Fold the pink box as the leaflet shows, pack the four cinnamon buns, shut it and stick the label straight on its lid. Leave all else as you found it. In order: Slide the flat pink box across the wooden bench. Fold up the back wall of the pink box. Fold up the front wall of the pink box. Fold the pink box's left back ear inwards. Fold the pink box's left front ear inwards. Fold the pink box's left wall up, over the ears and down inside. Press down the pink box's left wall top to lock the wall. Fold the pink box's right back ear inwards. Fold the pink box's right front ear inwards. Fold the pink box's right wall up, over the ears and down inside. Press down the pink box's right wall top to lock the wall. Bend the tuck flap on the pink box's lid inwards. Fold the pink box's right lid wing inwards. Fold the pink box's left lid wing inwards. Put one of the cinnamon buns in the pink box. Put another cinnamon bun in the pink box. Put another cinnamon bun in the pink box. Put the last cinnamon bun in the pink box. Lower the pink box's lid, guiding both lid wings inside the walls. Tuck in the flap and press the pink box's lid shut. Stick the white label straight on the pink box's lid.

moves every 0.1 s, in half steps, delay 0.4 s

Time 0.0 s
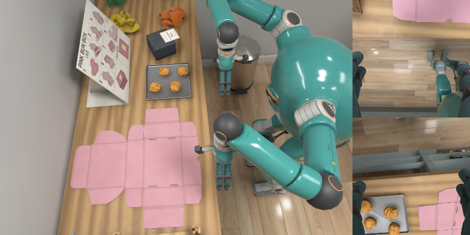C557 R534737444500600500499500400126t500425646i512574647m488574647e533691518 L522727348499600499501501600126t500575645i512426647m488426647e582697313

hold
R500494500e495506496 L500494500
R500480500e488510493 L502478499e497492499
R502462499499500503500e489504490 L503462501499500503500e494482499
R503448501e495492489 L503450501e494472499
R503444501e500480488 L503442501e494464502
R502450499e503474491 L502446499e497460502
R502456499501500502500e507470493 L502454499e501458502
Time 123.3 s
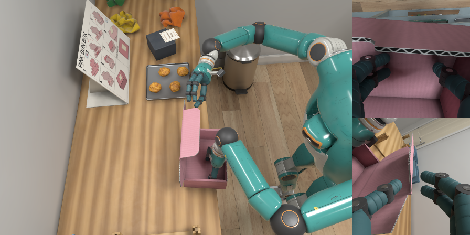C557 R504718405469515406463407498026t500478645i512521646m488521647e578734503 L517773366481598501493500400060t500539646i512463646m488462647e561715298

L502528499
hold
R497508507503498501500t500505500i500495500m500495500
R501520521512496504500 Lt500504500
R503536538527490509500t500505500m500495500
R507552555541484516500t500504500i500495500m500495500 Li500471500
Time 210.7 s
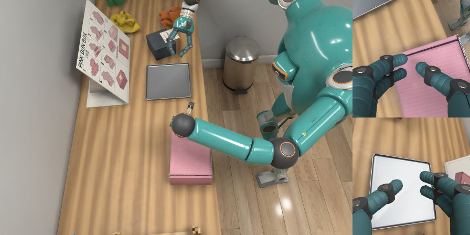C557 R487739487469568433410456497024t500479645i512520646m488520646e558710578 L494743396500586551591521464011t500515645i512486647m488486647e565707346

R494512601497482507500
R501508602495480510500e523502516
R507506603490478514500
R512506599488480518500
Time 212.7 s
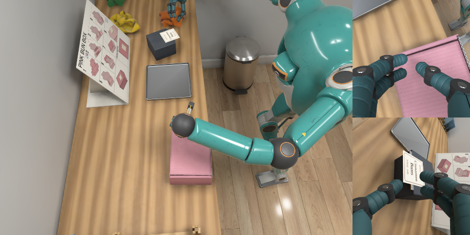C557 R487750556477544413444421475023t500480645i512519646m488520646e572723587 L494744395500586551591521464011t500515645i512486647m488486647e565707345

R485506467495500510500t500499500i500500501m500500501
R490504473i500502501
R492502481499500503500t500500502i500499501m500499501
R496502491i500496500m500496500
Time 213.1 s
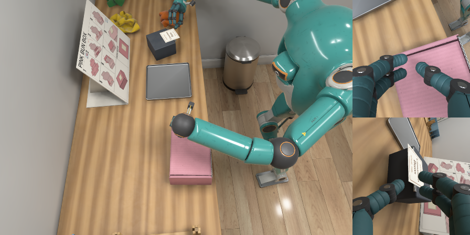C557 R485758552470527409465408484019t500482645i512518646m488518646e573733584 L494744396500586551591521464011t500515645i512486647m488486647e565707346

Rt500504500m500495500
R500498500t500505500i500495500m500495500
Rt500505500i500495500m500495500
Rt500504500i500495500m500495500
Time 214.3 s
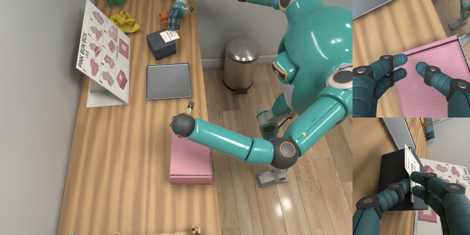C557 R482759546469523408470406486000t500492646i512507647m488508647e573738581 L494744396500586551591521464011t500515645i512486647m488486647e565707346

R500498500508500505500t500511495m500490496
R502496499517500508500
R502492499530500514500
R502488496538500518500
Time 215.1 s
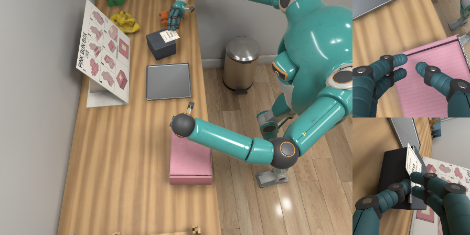C557 R482758546467533411476406474000t500494644i512506646m488506646e575735584 L494744396500586551591521464011t500515645i512486647m488486647e565707346

R500486500515500509500e510472512
R498482501501500502500
R499474506487500494500t500512494i500490496m500493497
R498468508475502490500
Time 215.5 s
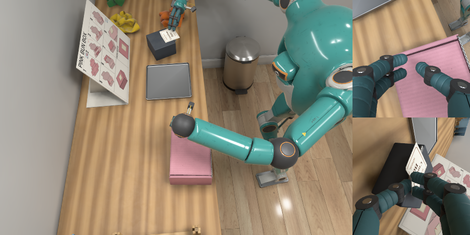C557 R482756545462551423488415449000t500493645i512507646m488506646e579728589 L494744395500586551591521464011t500515645i512486647m488486647e565707346

R498462508464502485500t500515492i500491496m500496497
R501472509459500481500t500513493m500495497
R499482506466500484500
R499488503476500489500
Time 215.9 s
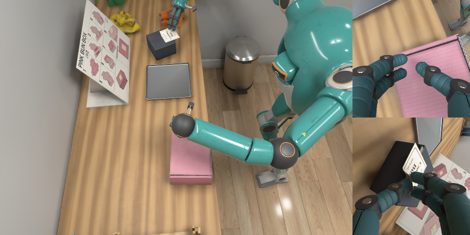C557 R483755544462554425489417446000t500491646i512506646m488504645e580725590 L494744395500586551591521464011t500515645i512486647m488486647e565707345

R500490500487500494500
hold
hold
hold
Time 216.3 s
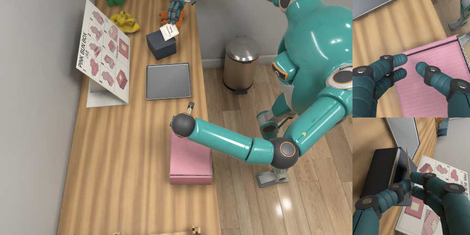C557 R482748546466537414478407469000t500493645i512505646m488506645e577729587 L494744396500586551591521464011t500515645i512486647m488486647e565707346

R500498486498506497500 L501500494
R501492468497514492500 L502498489
R502486448496522491500e539486523 L504498481
R503480434494530487500 L504498476
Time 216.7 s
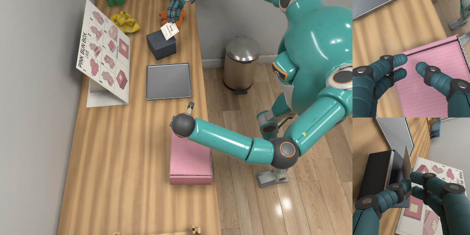C557 R483746546467533411476406475000t500493645i512505646m488506645e576730586 L494744396500586551591521464011t500515645i512486647m488486647e565707346

R504480426494532483500 L504498473
R504478426494532483500 L504498473
R503480424495532484500 L504498473
R505482423493530485500e495418510 L505500475
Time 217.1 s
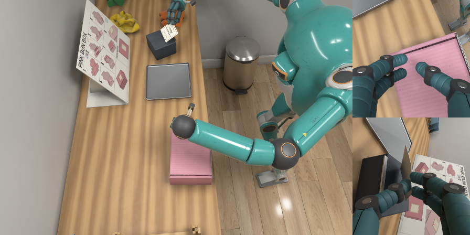C557 R482745540460533414469407479000t500493645i512505646m488506645e581729589 L494743393500586551591521464012t500515645i512486647m488486647e566707345

R504484426494522487500 L505498478
R503490431496516491500 L503498479
R503492431497512492500e465450487 L501498480
R504496428497506492500e460476483 L502500482
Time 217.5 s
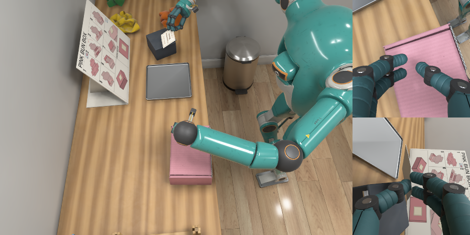C557 R483741524445536424454412492000t500493645i512505646m488506645e585719593 L495743388500586551591521464012t500515645i512486647m488486647e568706343

R504498426499502491500e455500479 L505498482
R506498417499500491500 L504496481499500503500
R507500405499502491500 L504496476
R506502396499502491500 L504500473
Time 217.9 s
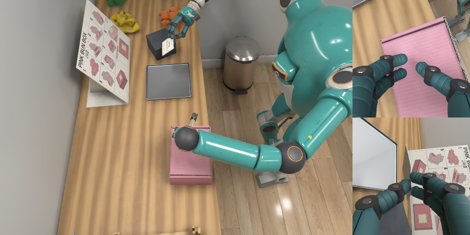C557 R484738508438538431447415501000t500493645i512505646m488506645e579704592 L496743383500586551591521464012t500515645i512486647m488486647e569706341

R505498394499502491500 L504498473
R507498393499500491500 L504498476
R507500393499500491500 L505498475
R511502395500500493500 L505500478
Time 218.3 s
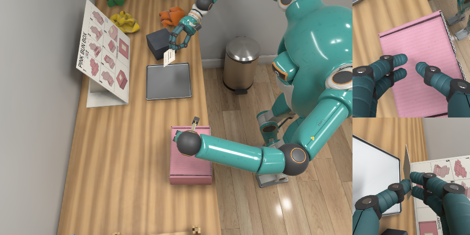C557 R486738489440541431442419502000t500493645i512505646m488506645e569709587 L497742379499586550591522464012t500515645i512486647m488486647e571706340

R515502395e444536417 L502500482
R522504398501500502500e453536416 L502500489
R527506399500500507500e461542413 L501498494
R535510399499500510500e468546411
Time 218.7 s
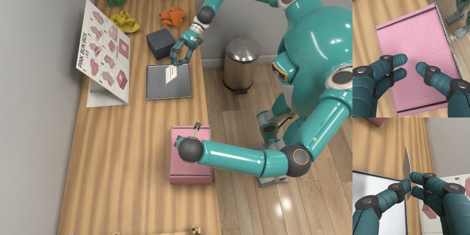C557 R487738466443545431436423503000t500493645i512505646m488506645e554723573 L498742373499586550591522464012t500515645i512486647m488486647e572705338

R537508400501500513500e475544406
R538508401500500514500e483540404
R538508401500500514500e489536402
R537510402500500514500e495532401 L500502500
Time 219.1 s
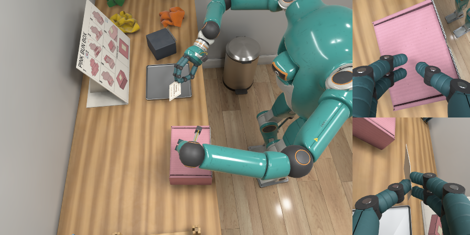C557 R491739444443545431437423502000t500493645i512505646m488506645e544731554 L498742370499586550591522464012t500515645i512486647m488486647e573705338

R535510403500500514500e501526402
R528512408500500512500e503520410
R518514417501500509500e507512419
R506518429e509508432
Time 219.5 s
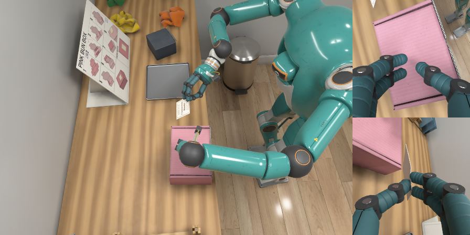C557 R500741422439539431445417502000t500493645i512505646m488506645e539740534 L498741370499586550591522464012t500515645i512486647m488486647e573705338

R496518438499500503500e506504443
R492518451e507502455
R493516464e505500468
R496506479
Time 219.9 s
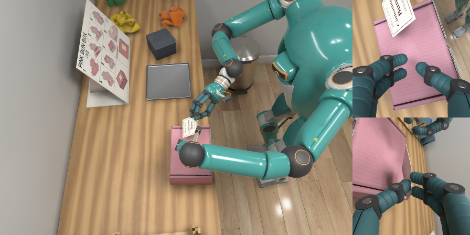C557 R505743404436534432452412502000t500493645i512505646m488506645e540744514 L498742370499586550591522464012t500515645i512486647m488486647e573705338

hold
hold
R500500500
hold
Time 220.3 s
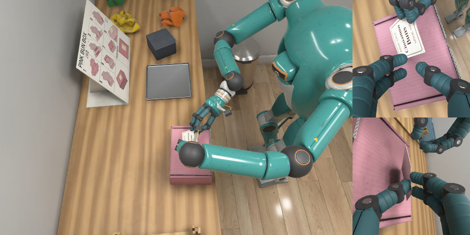C557 R504747391435533432453412502000t500493645i512505646m488506645e542745504 L498741370499586550591522464012t500515645i512486647m488486647e573705338

hold
hold
L502498499
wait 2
Rt500514493i500493497m500494498
R498506501501500497500
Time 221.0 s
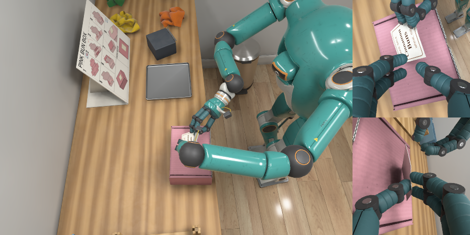C557 R504747390435533432453412502000t500493645i512505646m488506645e542745503 L498742370499586550591522464012t500515645i512486647m488486647e573705338

R499510503498498494500
R499516503497498488500
R499520503495498482500
R499520503496498476500
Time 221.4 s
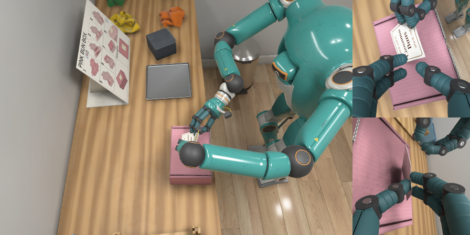C557 R504747390435533432453412502000t500493645i512505646m488506645e542745503 L498741370499586550591522464012t500515645i512486647m488486647e573705338

R501516502498498471500
R500512500497500466500
R500512500496500464500
R500506500497500466500
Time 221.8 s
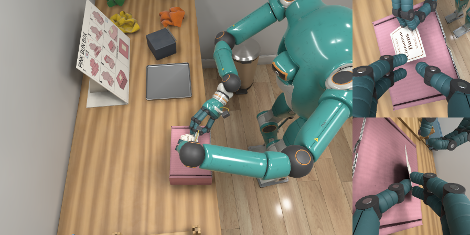C557 R504751390440538430444417503000t500493645i512506646m488506646e542746504 L498741370499586550591522464012t500515645i512486647m488486647e573705338

R498504501498500468500e489480498
R497500499499500472500
R496500500500500481500
R500500500499500491500
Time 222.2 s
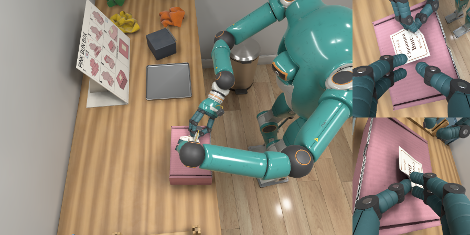C557 R505754390451550428425434505000t500493645i512506646m488506646e542745504 L498741370499586550591522464012t500515645i512486647m488486647e573705338

hold
hold
hold
R500502500502502499500 L497504507
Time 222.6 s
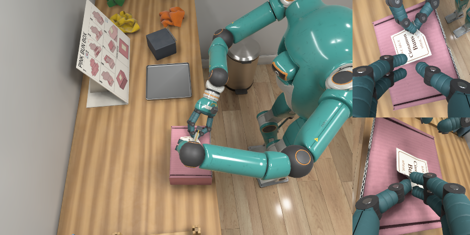C557 R504754390460557428415448505000t500493645i512506646m488506646e540742504 L498741370499586550591522464012t500515645i512486647m488486647e573705338

L492510513500498500500
R499502498501504497500 L487516520
R499502498500504496500 L485518524
R502506499500502496500 L489520526
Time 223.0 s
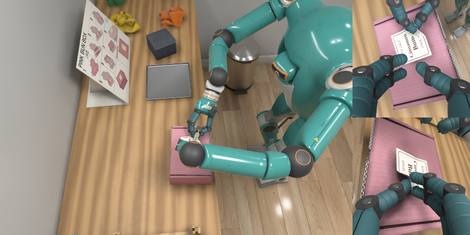C557 R504754390461557428414449506000t500493645i512506646m488506646e540742504 L498741370499586550591522464012t500515645i512486647m488486647e573705338

R502510499500502496500 L490522528
R500512500500500496500 L494524528
R500512500t500512493i500493497m500494498 L496526527
R500510500501500497500t500513493i500492497m500493498 L497526521
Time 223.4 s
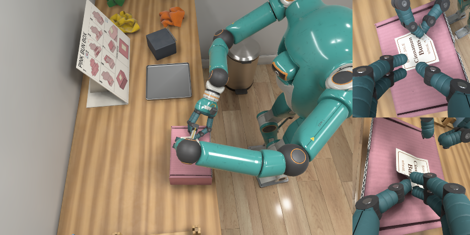C557 R504755390460559429413451508000t500493645i512506646m488506646e540742503 L496745375499586550591522465012t500515645i512486647m488486647e571706340

L498526516
L499524510e502504499
Rt500514493i500491496m500493497 L500522507
L499516503
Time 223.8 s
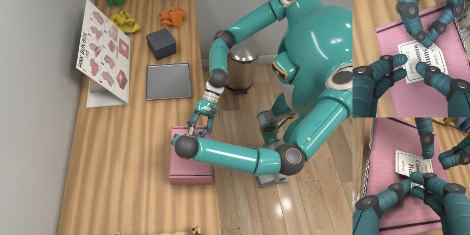C557 R505756390462559429413452508000t500493645i512506646m488507646e541743503 L495750381499586550591522465012t500515645i512486647m488486647e569709341

L498512501
hold
L500504500
Lm500499500
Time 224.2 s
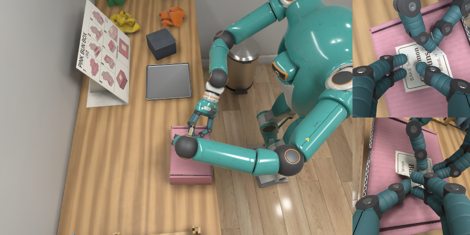C557 R505757390462559429412453508000t500494645i512507646m488507646e541743502 L494755383499586550591522465012t500515645i512486647m488486647e569711342

hold
Lt500501501
hold
L499506498
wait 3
Rt500507497i500495498m500496499 L498508501t500502501
Rt500499500i500499500m500499500
Rt500498500i500502500m500502500
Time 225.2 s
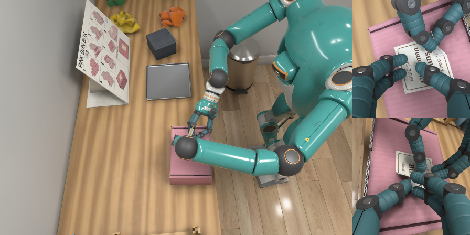C557 R505757390462559429412453508000t500494645i512507646m488507646e541743502 L495756383499586550591522465011t500514645i512486647m488486646e569712342

Rt500497500i500503500m500503500
Rt500496500i500505500m500504500
Rt500491500i500508500m500509500 Lt500503501
Rt500490500m500509500
Rt500488501m500505500 Lt500503502
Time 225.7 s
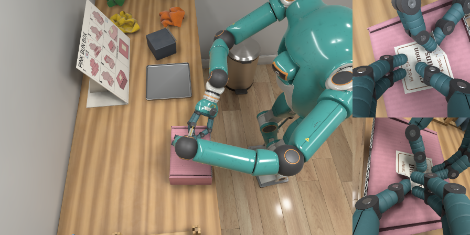C557 R505757390462559429412453508000t500492645i512507646m488508646e541743502 L494756383499586550591522465011t500514645i512486647m488486646e569712342

Rt500488502 L500506500
Rt500488503
Rt500488504m500500501
Rt500488504 L500508500t500503501
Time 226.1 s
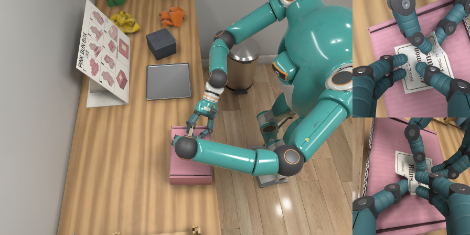C557 R505757390462559429412453508006t500490644i512513646m488513646e541743502 L494756383499586550591522465011t500515645i512486647m488486646e569712342

Rt500488504
Rt500487504
Rt500487504
R503506501t500484504i500503500m500502500
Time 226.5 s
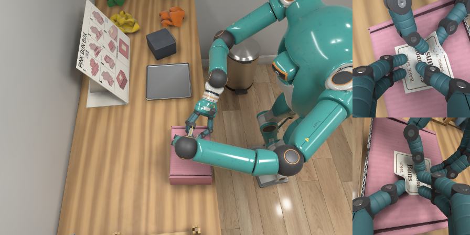C557 R504756390462559429412453508014t500486643i512516646m488517646e541743502 L494756383499586550591522465012t500515646i512486647m488486646e569712342

R503504501t500483504
R503500501t500483504
R505496504t500484503 L500506500
R508490509t500485503
